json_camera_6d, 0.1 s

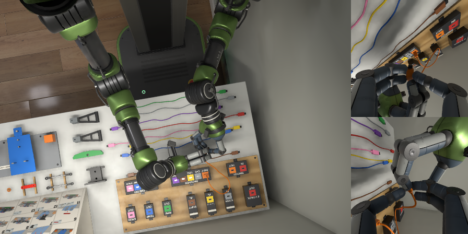R 112 124 1267, 91 -31 28, 24 -16 -96, 14, tips 0 -16 129, 12 14 130, -12 15 131. L 105 120 1275, -13 73 67, 80 48 -36, 9, tips 0 14 128, 12 -12 130, -12 -12 130. Base. Camera 1401, 0 -8 -100
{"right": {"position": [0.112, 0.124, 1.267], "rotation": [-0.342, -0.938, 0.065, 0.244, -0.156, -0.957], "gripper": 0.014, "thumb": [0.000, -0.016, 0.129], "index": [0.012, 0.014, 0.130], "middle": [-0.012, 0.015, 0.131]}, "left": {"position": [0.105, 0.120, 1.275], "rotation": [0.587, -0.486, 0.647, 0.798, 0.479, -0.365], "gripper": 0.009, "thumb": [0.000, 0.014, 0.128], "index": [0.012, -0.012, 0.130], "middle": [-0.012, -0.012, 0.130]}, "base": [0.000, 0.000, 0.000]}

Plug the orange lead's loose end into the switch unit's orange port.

{"right": {"position": [0.113, 0.124, 1.268], "rotation": [-0.341, -0.938, 0.065, 0.244, -0.155, -0.957], "gripper": 0.005, "thumb": [0.000, -0.011, 0.129], "index": [0.012, 0.010, 0.131], "middle": [-0.012, 0.010, 0.131]}, "left": {"position": [0.105, 0.120, 1.275], "rotation": [0.587, -0.486, 0.647, 0.798, 0.480, -0.364], "gripper": 0.000, "thumb": [0.000, 0.010, 0.126], "index": [0.012, -0.009, 0.129], "middle": [-0.012, -0.009, 0.129]}, "base": [0.000, 0.000, 0.000]}
